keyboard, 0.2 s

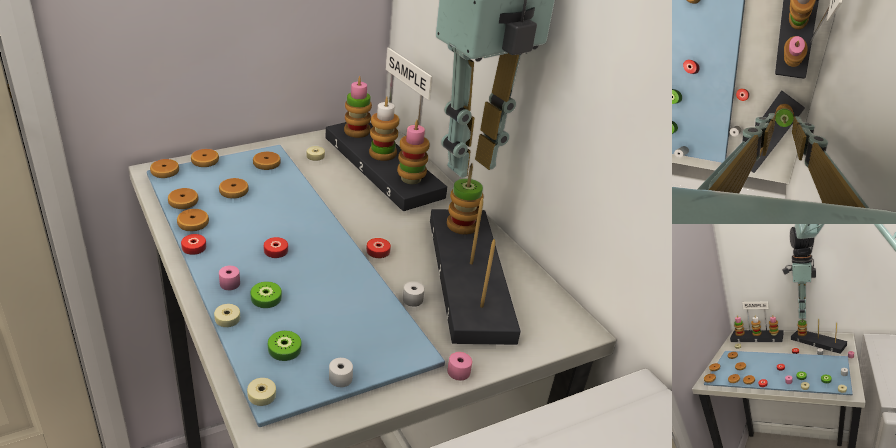R 203 508 881, 0 100 0, 88 0 47, 36. Camera 659, 1 58 81, 100 -2 0

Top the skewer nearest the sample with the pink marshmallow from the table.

> a3 r15 s23 q1 z3
